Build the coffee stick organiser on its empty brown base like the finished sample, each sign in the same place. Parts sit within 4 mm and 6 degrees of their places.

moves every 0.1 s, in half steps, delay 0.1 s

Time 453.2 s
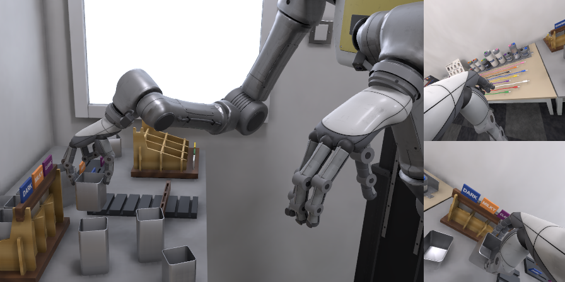C518 R436597481499600499400499504052t513517634i526585636m507585635r489546560e524570536 L543557378500600500584500555104t509510633i525388635m506387635r489387631e607576415

R528466598502498498500t501522496e528488578
R530476600t501522496e532484582
R530482600t501522496
R530486602500498500500t501522496
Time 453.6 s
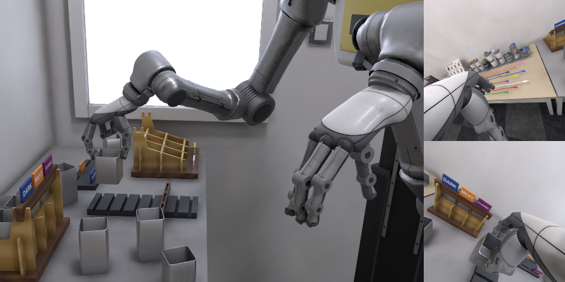C518 R442590502500600500400500503052t513517634i526585636m507585635r488546560e531568553 L543557378500600500584500555104t509510633i525388635m506387635r489387631e607576415

R530488600t501522496
R530490600t500522496
R530492600t500522496
R530492600t500522496
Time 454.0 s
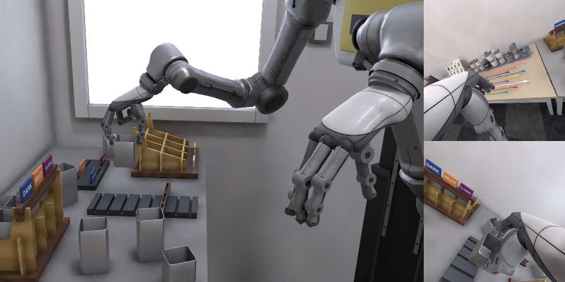C518 R448588525500600500400500502052t513517634i526585636m507585635r488546560e543563569 L543557378500600500584500555104t509510633i525388635m506387635r489387631e607576415

R530492600502498500500t500522496
R530492600t500522496
R530492600t500522496e556454560
R532492600t500522496
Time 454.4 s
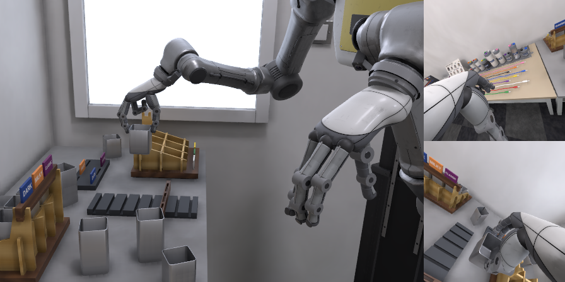C518 R453587547500600500400500501052t513517634i526585636m507585635r488546560e555555583 L543557378500600500584500555104t509510633i525388635m506387635r489387631e607576415

R532492600t500522496
R530492600500498500500t500522496
R530492600502498500500t500522496
R530492600504498500500t500522496
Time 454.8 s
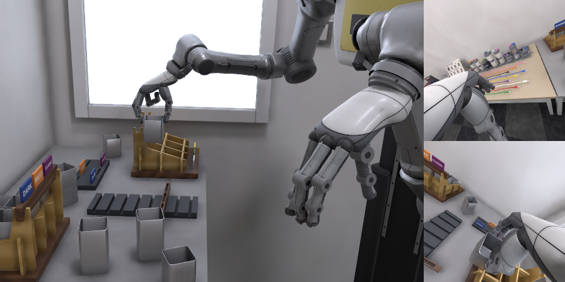C518 R459586570500600500400500500052t513517634i526585636m507585635r488546560e568544595 L543557378500600500584500555104t509510633i525388635m506387635r489387631e608576415

R530492598508500500500t500522496
R530492598512500500500t500522496
R530494596516498500500t500522496
R530500596518498500500t500522496
